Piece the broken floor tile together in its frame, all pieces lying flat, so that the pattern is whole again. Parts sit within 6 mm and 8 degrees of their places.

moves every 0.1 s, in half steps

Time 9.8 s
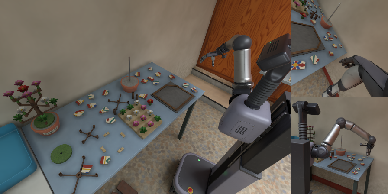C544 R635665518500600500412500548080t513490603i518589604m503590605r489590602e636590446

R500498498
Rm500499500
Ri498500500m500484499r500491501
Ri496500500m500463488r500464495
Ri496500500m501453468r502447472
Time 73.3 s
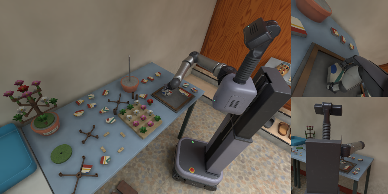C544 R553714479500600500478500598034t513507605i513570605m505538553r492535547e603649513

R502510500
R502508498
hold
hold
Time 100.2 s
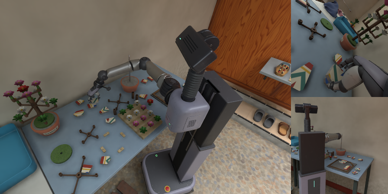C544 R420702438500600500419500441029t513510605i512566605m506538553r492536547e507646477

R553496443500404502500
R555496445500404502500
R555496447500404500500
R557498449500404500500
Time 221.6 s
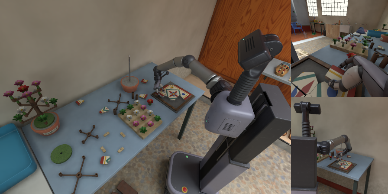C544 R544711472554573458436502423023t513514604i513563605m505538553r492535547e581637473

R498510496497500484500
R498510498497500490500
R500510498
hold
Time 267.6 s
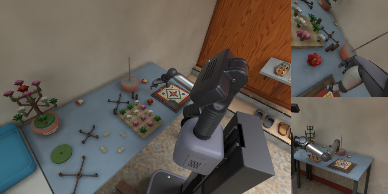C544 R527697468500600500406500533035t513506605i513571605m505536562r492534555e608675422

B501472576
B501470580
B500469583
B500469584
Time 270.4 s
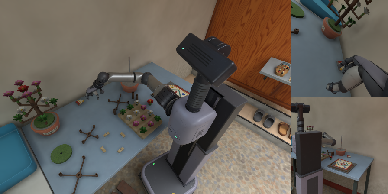C544 R415698441501600499400501502035t513506605i513571605m505536562r492534555e510663459

R396498544502572502500
R396500546502572502500
R398504548502572502500
R402512545502566502500
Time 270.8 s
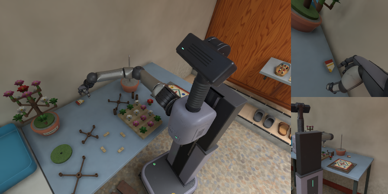C544 R399698448501600499408501539035t513506605i513571605m505536562r492534555e495647452

R410524539502558502500
R433538524502540504500
R459548510
R482540501
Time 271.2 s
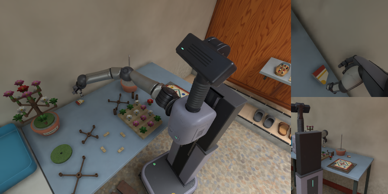C544 R387703454501600500421500561035t513506605i513571605m505536562r492534555e480641437

R496524500
hold
hold
hold
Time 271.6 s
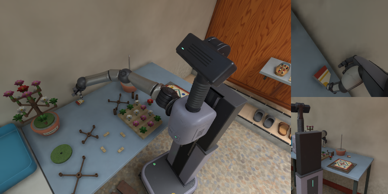C544 R387707454500600500421500562035t513506605i513571605m505536562r492534555e478642435

hold
hold
R502514492
R499532486500498500500
R497548482500496500500
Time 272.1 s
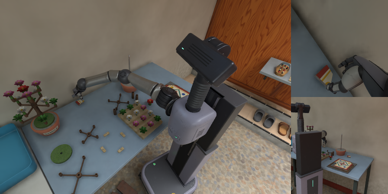C544 R386710453500600500421500561035t513506605i513571605m505536562r492534555e478643434

R495554484
R497548488
R500536492
R502522496
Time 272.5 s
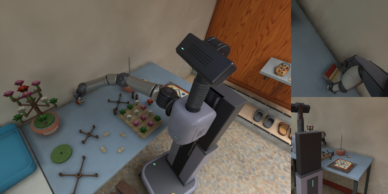C544 R386717451500600500420500560035t513506605i513571605m505536562r492534555e476647431

hold
hold
hold
hold
Rt500503500i500496500
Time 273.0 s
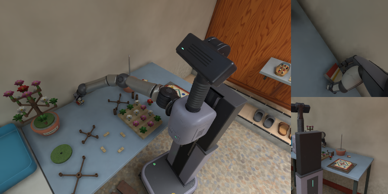C544 R385718451500600500420500560035t513506605i513571605m505536562r492534555e475648430

Rt500511500i500488500
Rt500511500
Rt500510500i500489500
Rt500501499i500497499
R504494498t500506499i501491498m500500499r500500499
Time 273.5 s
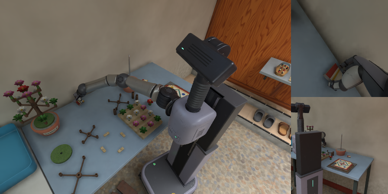C544 R385718451500600500420500560025t513512605i512563606m505536562r492534555e475648430

R504476498t501513498i502486497m500500497r500500497
R508452492t501515498
R528432468500496500500t501517497i502486497m500500497
R553424437500490500500i501485497m500500497r500500498
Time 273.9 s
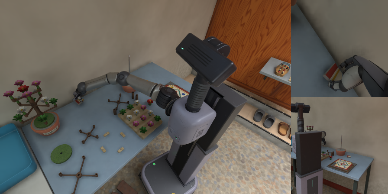C544 R386713450500600500420500560024t513513605i513562605m505536559r492534552e477644433

R579440404500484500500t501516497r500500498e571468590
R595462377500482500500t501515498m500500497r500500498
R605480362500480500500
R606488356500480502500m500500498r500500498
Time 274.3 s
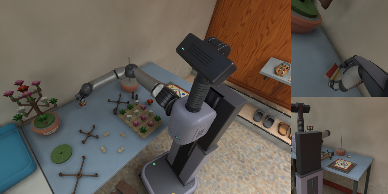C544 R399706434500600500415500553024t513513605i512562605m505536555r492534550e488640446

R608494356500480502500
R610496356498480500500t501516497m500501498r500501498
R612498358498480500500
R612498360500480498500
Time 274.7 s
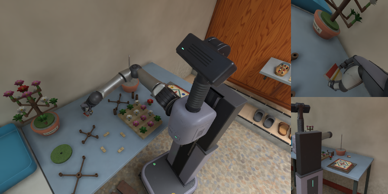C544 R415705411499600500410499544024t513513605i512562605m505537553r492535548e492644450

R612498360500480498500
R610498360500480498500t501515497r500501499
R610500360500480498500
R610500360500480498500e446438427
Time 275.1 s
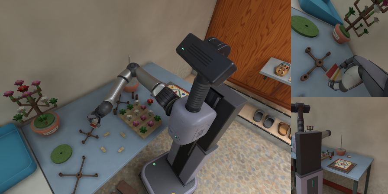C544 R432705389499600500406499534024t513513604i512562605m505537553r492536547e488638446

R612502360500480498500e439440405
R610496360500480498500e440442391
R605476368500482498500e450442391
R596456381500482498500
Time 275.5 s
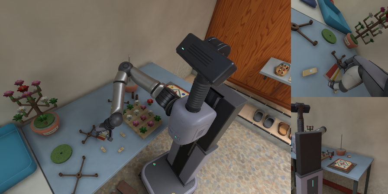C544 R448704367500600501403499524024t513513604i512562605m505537553r492536547e478628430

R579452402500484500500
R562460424498488500500
R540476454
R521488475
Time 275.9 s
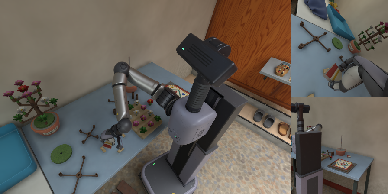C544 R459698354499600500401499517024t513513604i512562605m505537553r492536547e476621418

R509494489500498498500
hold
hold
hold
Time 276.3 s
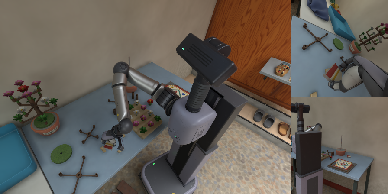C544 R460697353500600500401500516024t513513604i512562605m505537553r492536547e475621417

hold
B495499497
Rt500515498 B487497492
B477495485
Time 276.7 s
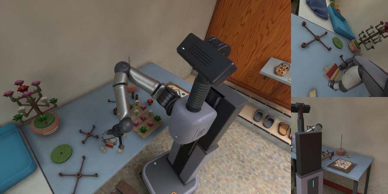C544 R462698356501600500402500517024t512513604i512562605m505537553r492536547e478621419

B468494477
B459493471
B451492466
B444491461
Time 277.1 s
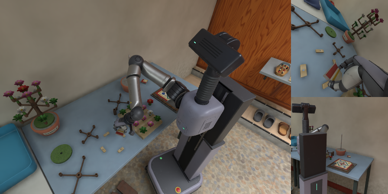C544 R475697377500600500403500526024t512513605i512562605m505537553r492536547e494621437

B438490457
B434490454
B431489452
B430489450
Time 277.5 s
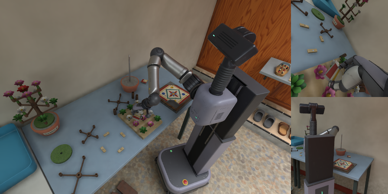C544 R500697407500600500408500539024t512513605i512562605m505537553r492536547e526621463

B429489450
B430490451
R502498498 B432490453
B435490455
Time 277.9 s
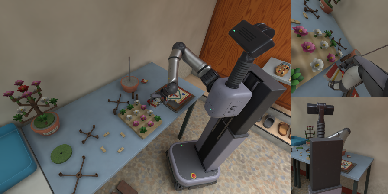C544 R529697435500600500414500551024t512513605i512562605m505537553r492536547e563621486

B440490458
B447491462
B454493468
B462494473
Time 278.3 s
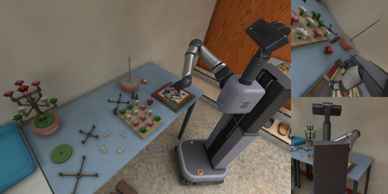C544 R554697452500600500420500560024t512513605i512562605m505537553r492536547e594621500

B471495479
B480496486
B490498493
hold
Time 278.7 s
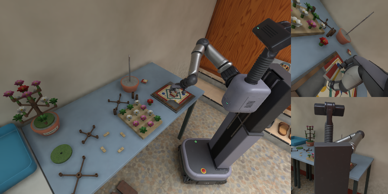C544 R563697458500600500422500563024t512513605i512562605m505537553r492536547e607621505

hold
hold
hold
hold
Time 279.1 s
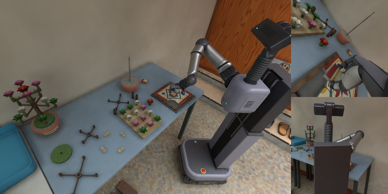C544 R562697457500600500422500563024t512513605i512562605m505537553r492536547e607621505

hold
hold
R500516498
R498534496500500502500
R498552496
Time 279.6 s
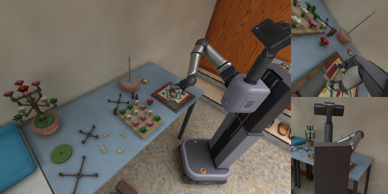C544 R562699457500600500422500563024t512513605i512562605m505537553r492536547e606621505

R496556496
R498550498
R500536498
R500522498
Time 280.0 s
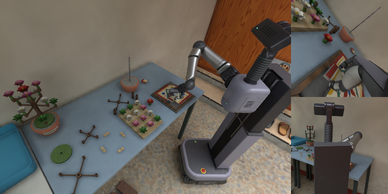C544 R561707457499600500422500563024t512513605i512562605m505537553r492536547e603624503

hold
R500504498
R500502498
hold
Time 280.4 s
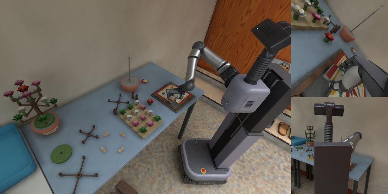C544 R561709457499600500422500563024t512513605i512562605m505537553r492536547e602625502

hold
hold
R498504496500502502500
R496510492
R496516492
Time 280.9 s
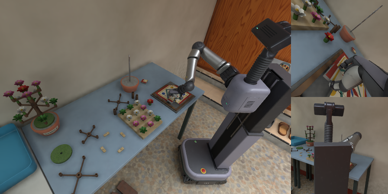C544 R561710457499600500423499563024t512513605i512562605m505537553r492536547e601625502

R500518496
R502514500
R506508504
hold
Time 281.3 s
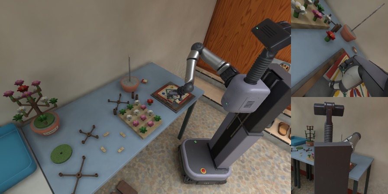C544 R560713457499600500423499564024t512513605i512562605m505537553r492536547e600627501

hold
hold
hold
R500500498t500512499i502488498
Rt500504500i501496500
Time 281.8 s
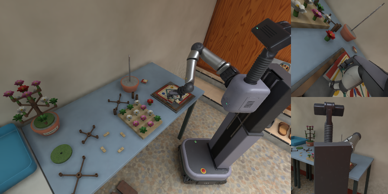C544 R561713457499600500423499564024t512513605i512562605m505537553r492536547e600627501

Rt500499500i500501500
R502494498t500498500i499502500
R502476498t500497500i499503500
R498454502t500496500i500504500e523484517
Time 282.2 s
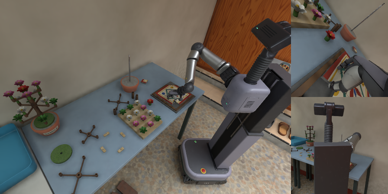C544 R561712457499600500423499564028t512510605i512565606m505537553r492536547e600626501

R483428519500496500500t501490500i501512500m500499504r500499504e544478534
R464414542500492500500t501493500i501510500m500500505
R438426574500490500500m500500505r500499505
R419448599500488500500t500500499m500500505r500499504
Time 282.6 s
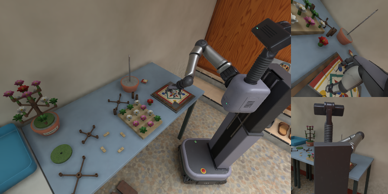C544 R556701462499600500421499561041t512503605i512575606m505537558r492535551e608623507

R404472617500486498500m500500504r500499504
R397486626500484500500m500500503
R395494628502484500500e526528527
R395498630502484500500
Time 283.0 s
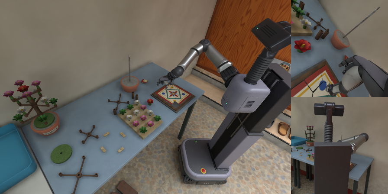C544 R541697481500600499416500555040t512503604i512576606m505537562r492534555e616626514

R397500628502484500500
R395498630502484500500
R395500628502486502500
R395502626502486502500
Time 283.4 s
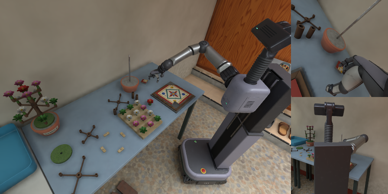C544 R525698502501600499412501548040t512503604i512576606m505537562r492534555e613629513

R400514620500486502500
R412528607500486502500
R436544576500488502500
R462552542
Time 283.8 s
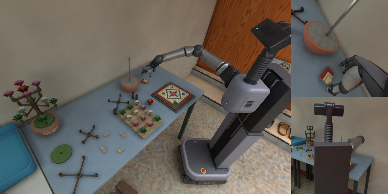C544 R511701520501600499409501541040t512503604i512576606m505537562r492534555e604635508

R485542515502494502500
hold
hold
hold
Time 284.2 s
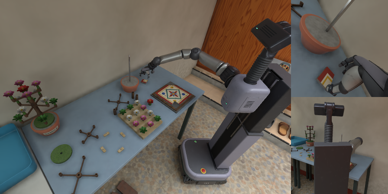C544 R509707522500600500408500539040t512503604i512576606m505537562r492534555e601639507

hold
hold
R502516498
R502532498
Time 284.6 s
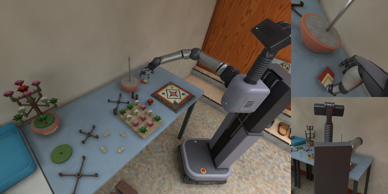C544 R509708522500600500408500539040t512503604i512576606m505537562r492534555e601639507

R502548498
R502552498e494532496
R502548498
R502536498
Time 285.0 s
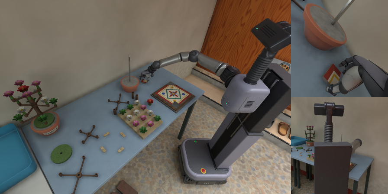C544 R509716522500600500408500539040t512503604i512576606m505537562r492534555e600643506

R502522498
hold
hold
hold
hold
